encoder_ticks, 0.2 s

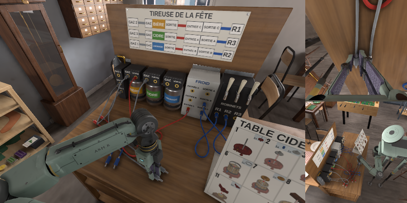R joints -104 89 85 143 -107 -93 62, 443 115 24, -13 -19 -97, 97 -21 -9, 15. Torso joints 601. Base. Camera 235 33 562, 72 30 -63, 38 -92 0
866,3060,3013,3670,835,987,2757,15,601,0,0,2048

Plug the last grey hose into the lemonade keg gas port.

845,3049,2970,3633,780,973,2795,0,601,0,0,2048
